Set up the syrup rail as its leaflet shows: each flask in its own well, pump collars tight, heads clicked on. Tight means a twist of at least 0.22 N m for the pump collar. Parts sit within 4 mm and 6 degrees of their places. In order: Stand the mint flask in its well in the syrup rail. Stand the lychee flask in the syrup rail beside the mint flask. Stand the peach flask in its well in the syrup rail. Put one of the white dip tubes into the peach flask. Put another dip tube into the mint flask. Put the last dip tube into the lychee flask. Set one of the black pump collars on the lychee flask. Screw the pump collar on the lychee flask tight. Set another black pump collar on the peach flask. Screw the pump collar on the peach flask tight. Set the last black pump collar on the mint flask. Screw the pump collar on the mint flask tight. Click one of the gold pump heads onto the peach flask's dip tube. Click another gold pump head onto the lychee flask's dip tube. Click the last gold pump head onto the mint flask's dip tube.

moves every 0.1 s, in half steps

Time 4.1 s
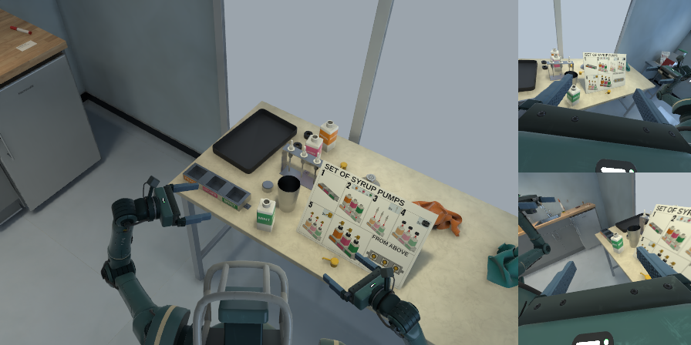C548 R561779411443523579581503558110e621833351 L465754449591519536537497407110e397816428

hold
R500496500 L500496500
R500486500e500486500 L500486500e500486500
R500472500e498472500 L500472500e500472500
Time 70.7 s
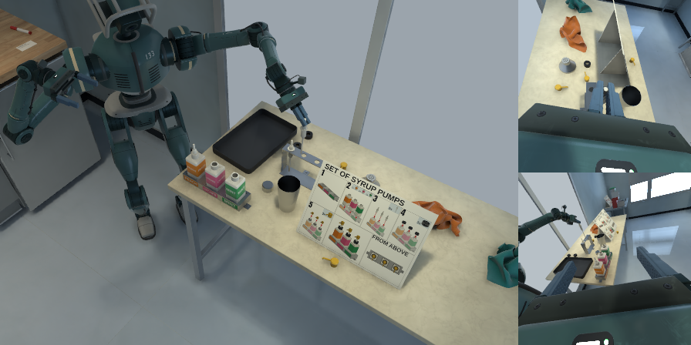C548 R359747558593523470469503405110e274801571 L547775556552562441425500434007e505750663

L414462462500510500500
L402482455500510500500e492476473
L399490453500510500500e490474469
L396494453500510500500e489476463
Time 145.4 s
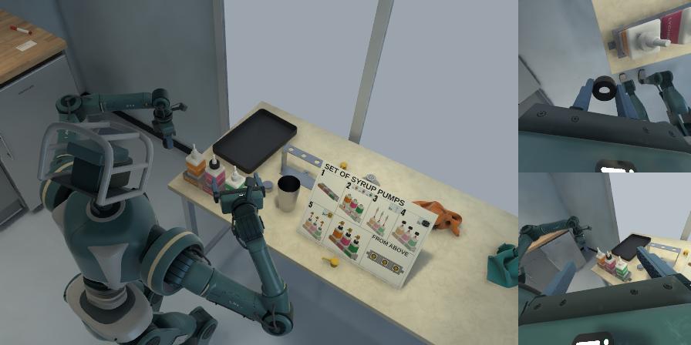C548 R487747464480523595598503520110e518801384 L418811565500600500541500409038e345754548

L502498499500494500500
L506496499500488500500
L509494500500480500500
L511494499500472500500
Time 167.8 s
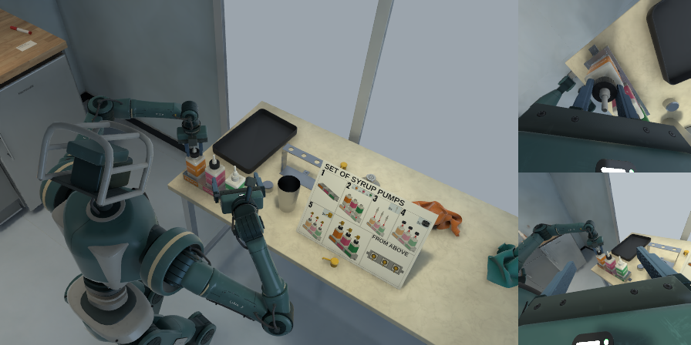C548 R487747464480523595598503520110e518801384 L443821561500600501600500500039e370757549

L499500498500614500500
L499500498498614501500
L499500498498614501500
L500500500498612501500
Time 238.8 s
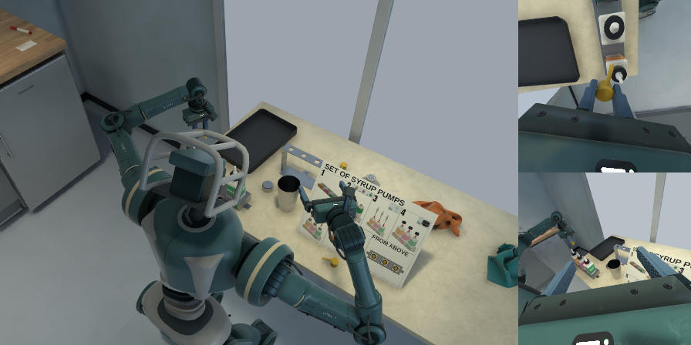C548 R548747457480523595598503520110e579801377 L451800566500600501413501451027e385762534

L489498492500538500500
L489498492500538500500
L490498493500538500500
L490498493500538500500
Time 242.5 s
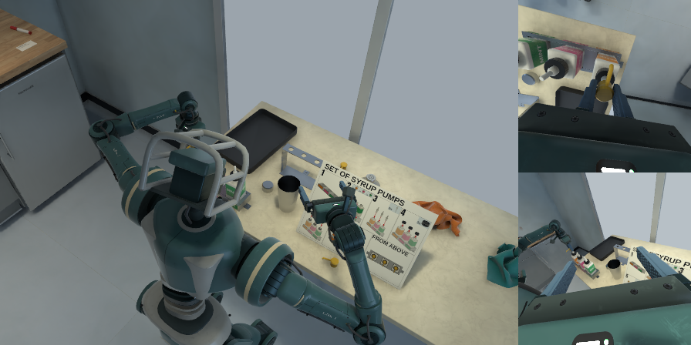C548 R548747456480523595598503520110e579801377 L443810561502600502420500560027e375765528

L500520500
L500524500
L500528500
L499534498
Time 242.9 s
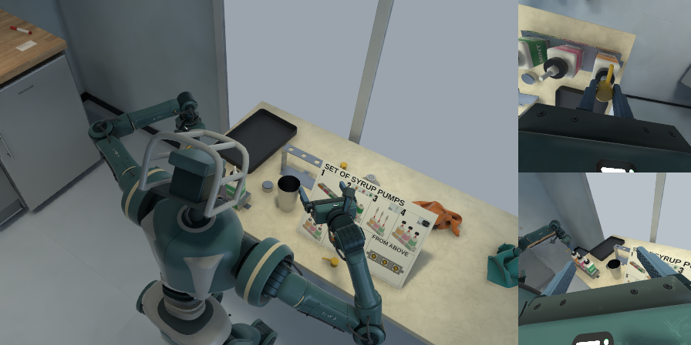C548 R548747456480522595598503520110e579801377 L443810561502600503420500560027e375766528

L501502502498500501500
hold
hold
hold
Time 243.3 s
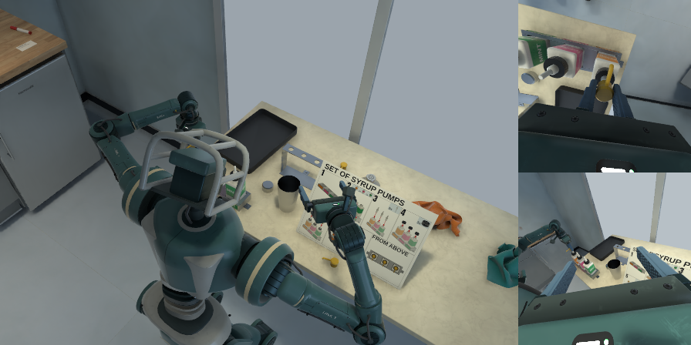C548 R548747457480523595598503520110e579801377 L444810561502600502420500559027e375766528

hold
hold
L499494498498502501500
L499486498
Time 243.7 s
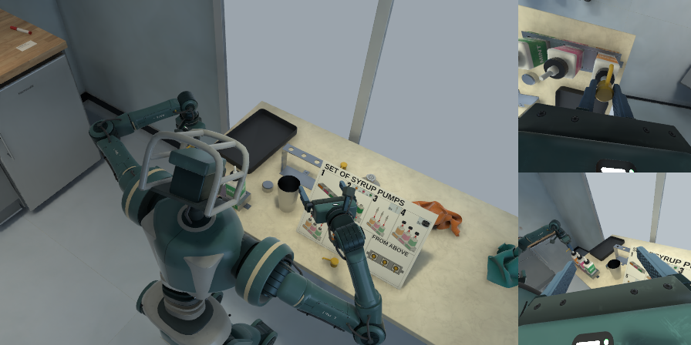C548 R548747457480523595598503520110e579801377 L443810561501600502420500560028e375766528

L500484500
L502490499
hold
L500498500500500500500
L500500500
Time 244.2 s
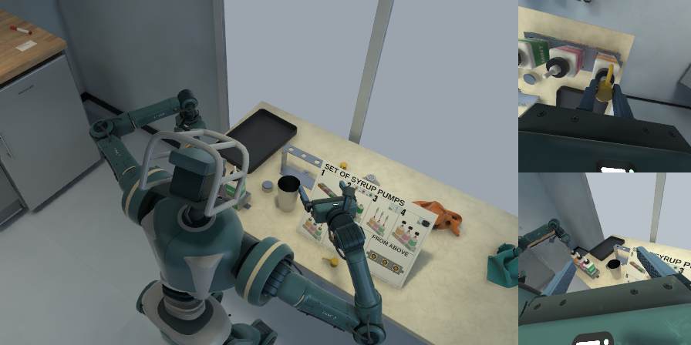C548 R548747457480523595598503520110e579801377 L443808561501600502420500560027e375765528

L501506502502500499500
L501512502504500498515
L501510502
L500506500
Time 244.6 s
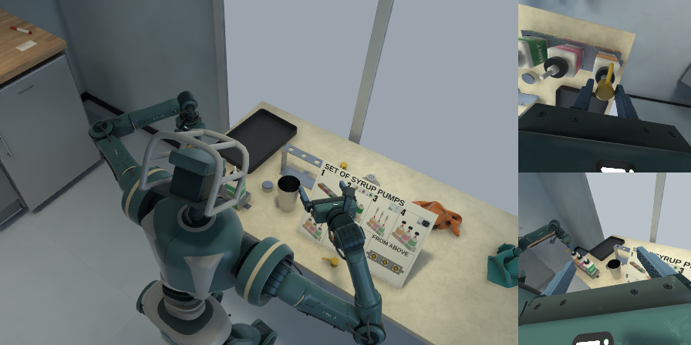C548 R548747457480523595598503520110e579801377 L444810561502600503420500560038e375766528

hold
L500498500
L500482500
L500466500
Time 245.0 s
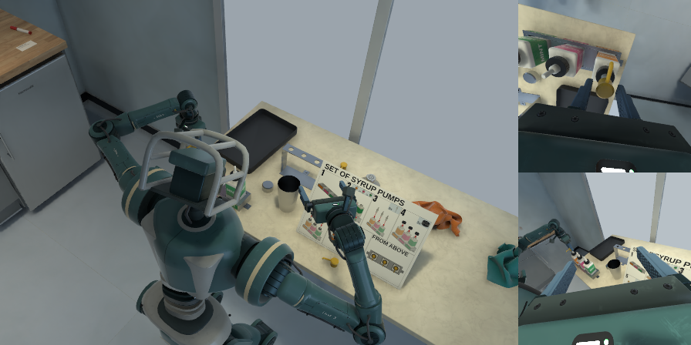C548 R548747457480523595598503520110e579801377 L444807561502600503420500560042e375765528

L500458500
L500462500500492500500
L500476500500460500500
L500492500497424499500
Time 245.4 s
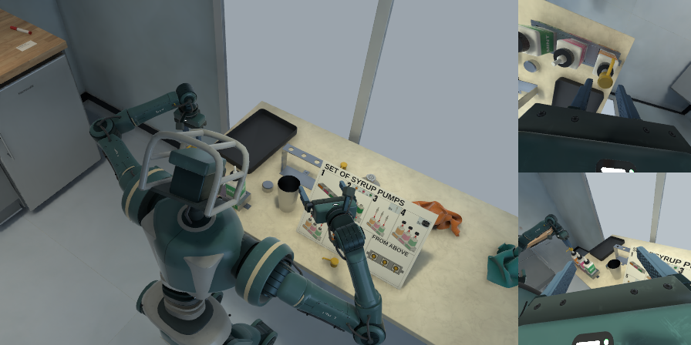C548 R548747457480523595598503520110e579801377 L444801561502600503410500543042e376764529

L500500500497406499500
L500502500499404498500
L500500500499404498500e499494498
L500498500499408498500
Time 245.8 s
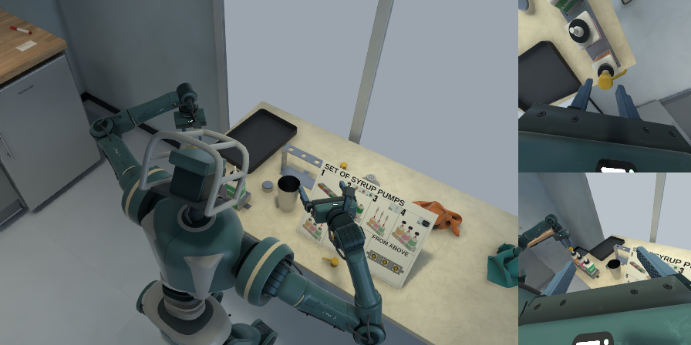C548 R548747457480523595598503520110e579801377 L444801561501600503403502474042e376764529

L499492503499434498500
L497486504499460498500
L492482511500470500500
L487482515500468500500
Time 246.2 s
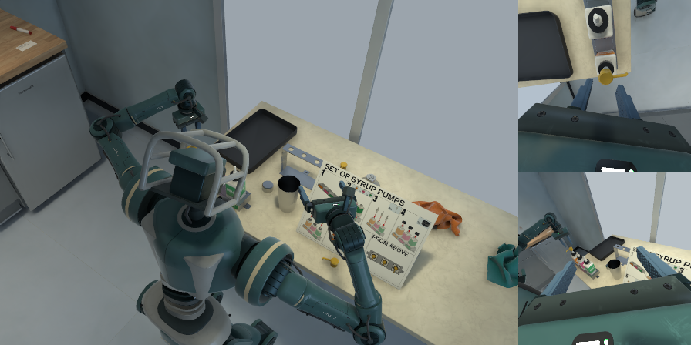C548 R548747457480523595598503520110e579801377 L442798563501600503417503444042e376763529

L484486518500466500500
L483490521500464500500
L482494524500464500500
L482496524500464500500
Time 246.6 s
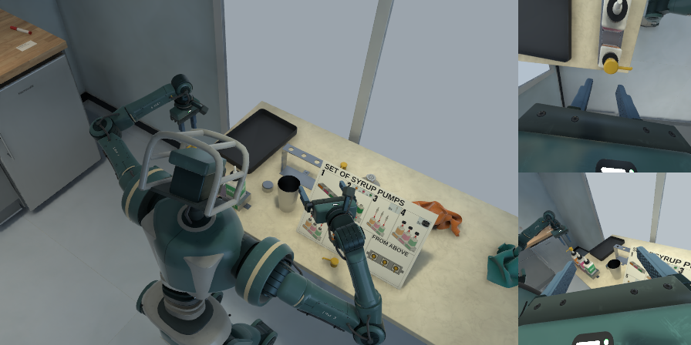C548 R548747457480523595598503520110e579801377 L439796567501600503435503424042e376763529

L481498525500464500500
L480500523499466498500
L480500523499466498500
L482502524500464500500
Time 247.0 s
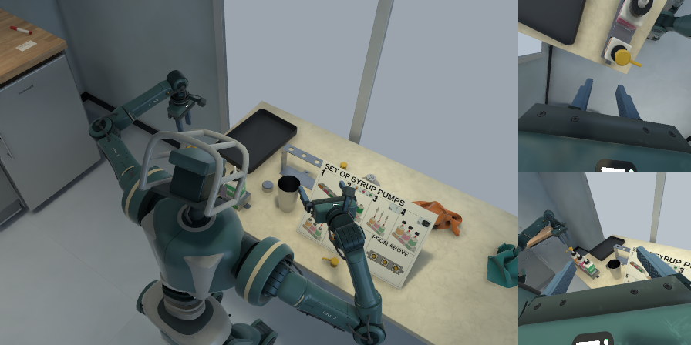C548 R548747457480523595598503520110e579801377 L435795572502600502457503410042e376763529

L482502524500464500500
L482502524500464500500
L481502525502464499500
L482502524502466499500
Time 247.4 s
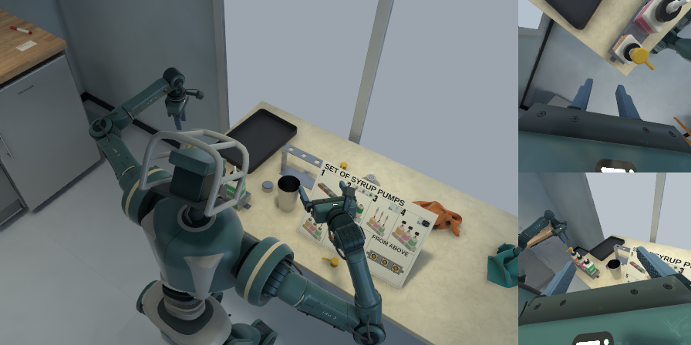C548 R548747457480523595598503520110e579801377 L431796578501600503483503402042e376763529

L481502522500466500500
L481502522500468500500
L484502518500472500500
L489502514500478500500
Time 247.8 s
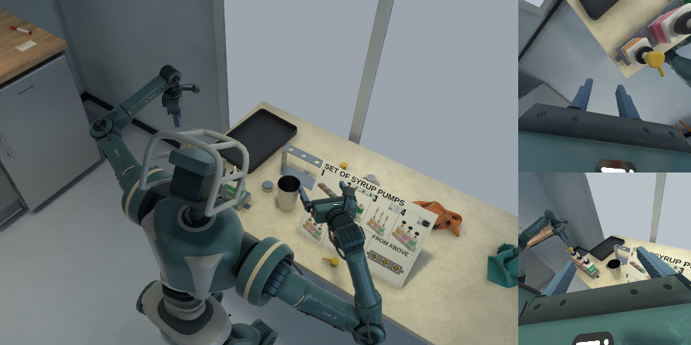C548 R548747457480523595598503520110e579801377 L428796582501600503503503400042e376763529

L493500510500486500500e503492501
L496500506500492500500
hold
hold
hold
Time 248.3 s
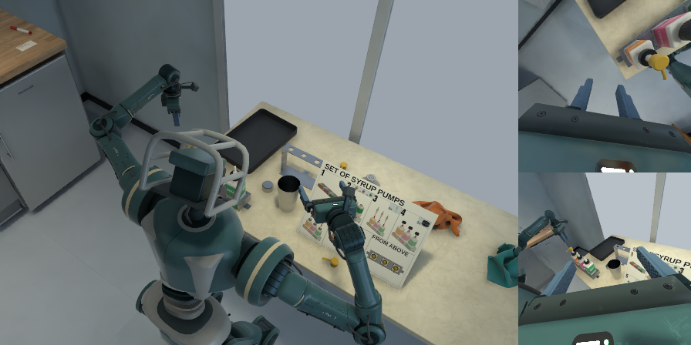C548 R548747457480523595598503520110e579801377 L427796583501600503510503401042e376762529

hold
B502498494
B505495484
B509491471
B512487460
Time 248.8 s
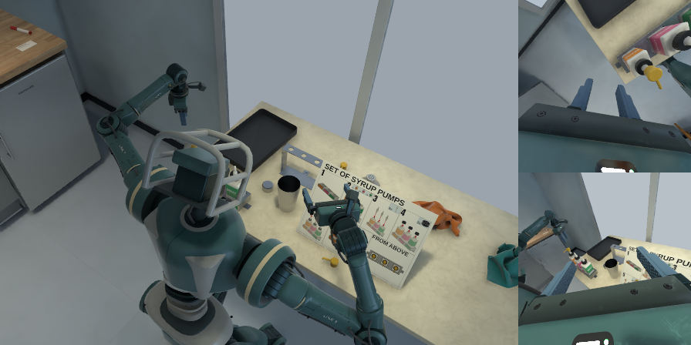C548 R552747453484523596599503515110e580801372 L436797585501600503506503400042e384762533

B515484450
B517481441
B519478434
B521476428
